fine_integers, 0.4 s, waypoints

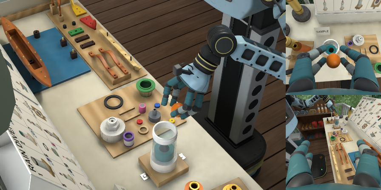R 335 -315 333, 20 89 -41, 97 -23 -2, 112, tips 19 -66 131, 19 66 131, -19 66 131, -19 -66 131. L 497 316 233, 57 -6 -82, -8 -100 1, 30, tips 19 23 131, 19 -23 131, -19 -26 131, -19 26 132. Base. Camera 1013 951 1080, -39 -60 -70, -84 55 0
33455,-31518,33286,-17166,-13390,-10918,11170,1857,-6585,13115,1857,6568,13122,-1857,6568,13122,-1857,-6570,13121,49720,31602,23277,29639,-1198,9232,2991,1856,2310,13088,1857,-2301,13110,-1857,-2580,13139,-1857,2564,13169,0,0,0

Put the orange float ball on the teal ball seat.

33483,-31517,33280,-17175,-13398,-10920,11170,1857,-6583,13117,1857,6567,13123,-1857,6567,13123,-1857,-6567,13123,49635,32613,22009,29715,-1078,9238,2984,1857,2354,13140,1857,-2333,13117,-1857,-1278,12839,-1857,1262,12769,2,0,0
